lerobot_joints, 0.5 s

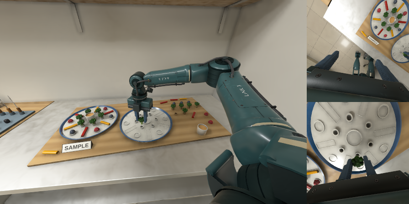R joints 113 42 -115 95 -73 80 -81, 487 -216 82, -1 0 -100, -77 -64 1, 33. L joints 143 20 -130 55 -42 106 -157, 507 223 368, 0 0 -100, 0 -100 0, 110. Torso joints 337. Base. Head -32 31. Camera 106 -48 429, 73 -46 -51, -53 -85 0
{"right_j1.pos": 113.1, "right_j2.pos": 41.8, "right_j3.pos": -115.3, "right_j4.pos": 95.2, "right_j5.pos": -73.3, "right_j6.pos": 80.0, "right_j7.pos": -81.5, "right_grip.pos": 30, "left_j1.pos": 142.5, "left_j2.pos": 20.5, "left_j3.pos": -130.5, "left_j4.pos": 54.8, "left_j5.pos": -42.1, "left_j6.pos": 106.1, "left_j7.pos": -156.7, "left_grip.pos": 100, "t1.pos": 336.7, "forward.pos": 0.0, "left.pos": 0.0, "turn_left.pos": 0.0, "pan.pos": -32.1, "tilt.pos": 30.5}

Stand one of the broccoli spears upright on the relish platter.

{"right_j1.pos": 111.7, "right_j2.pos": 41.6, "right_j3.pos": -115.6, "right_j4.pos": 95.2, "right_j5.pos": -74.4, "right_j6.pos": 78.7, "right_j7.pos": -81.1, "right_grip.pos": 28, "left_j1.pos": 142.5, "left_j2.pos": 20.5, "left_j3.pos": -130.4, "left_j4.pos": 54.7, "left_j5.pos": -42.1, "left_j6.pos": 106.2, "left_j7.pos": -156.7, "left_grip.pos": 100, "t1.pos": 336.7, "forward.pos": 0.0, "left.pos": 0.0, "turn_left.pos": 0.0, "pan.pos": -32.2, "tilt.pos": 30.5}
